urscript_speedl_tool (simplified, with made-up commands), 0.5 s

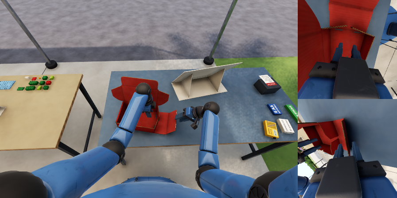R 191 759 398, -58 80 17, 79 60 -13, 30. L 5 742 427, 15 99 -3, -20 0 -98, 30. Base. Head 0 54. Camera 1634, 0 81 59, 100 0 0

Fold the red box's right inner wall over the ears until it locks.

right: speedl(in_tool([0.000, 0.001, 0.000, 0.01, 0.01, 0.00]), a=5)
right: rq_move(174)
left: speedl(in_tool([0.106, -0.004, 0.048, 0.00, 0.10, 0.04]), a=5)
left: rq_move(173)
set_base([0.000, 0.000, 0.000])
set_head([0.00, 0.00])
